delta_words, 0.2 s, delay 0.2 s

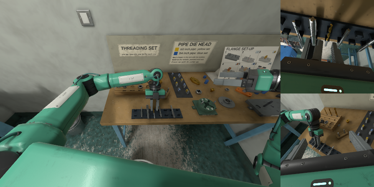R 333 241 311, -68 41 60, 72 22 66, 110. L 87 491 326, 2 86 -50, 100 -1 2, 22. Base. Head 9 47. Camera 1411, 0 73 68, 100 0 0

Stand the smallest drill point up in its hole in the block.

R right 0 tipaway 0 L down 28 near 1 B500500500
